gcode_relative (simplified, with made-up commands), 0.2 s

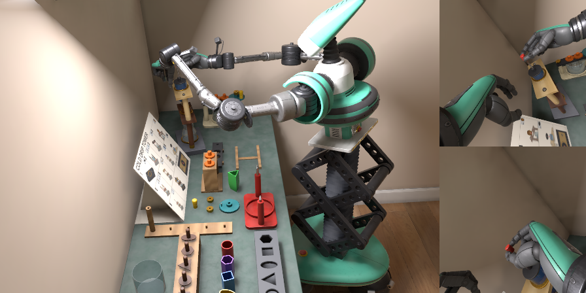R 664 236 416, 41 90 -11, 91 -41 7, 4, tips 16 34 124, 16 61 126, 7 44 65, -10 42 57, -21 41 52. L 596 375 407, 14 -7 -99, -87 47 -16, 32, tips 15 -23 124, 24 -70 125, 6 -70 125, -10 -41 66, -21 -39 60. Base. Camera -701 1622 1226, 54 -64 -54, -79 -60 -8

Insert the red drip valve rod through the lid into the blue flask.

T1 G91 G1 X-1.1 Y-0.8 Z-19.6 A0.0 B0.0 C0.0 S0.0
T2 G91 G1 X0.0 Y0.0 Z0.0 A0.0 B0.0 C0.0 S32.0
